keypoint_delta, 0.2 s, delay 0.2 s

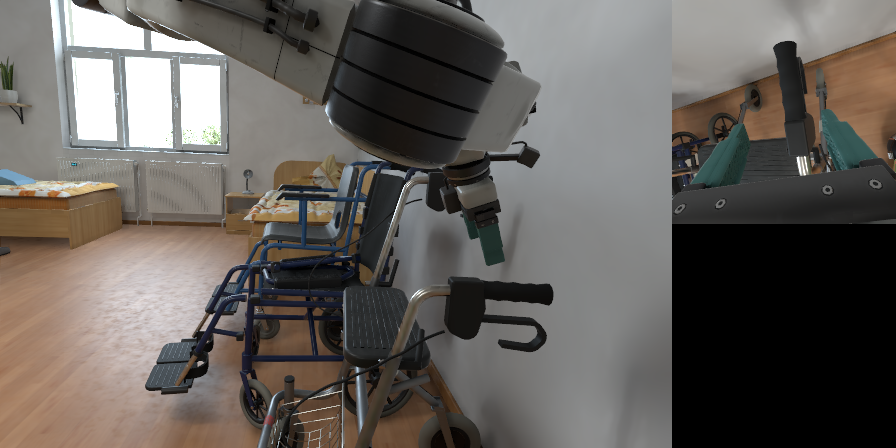R 254 142 638, 39 89 23, -1 26 -97, 79. Camera 987, 1 19 98, 100 -4 0

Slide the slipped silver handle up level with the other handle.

R532568519503516470501493481
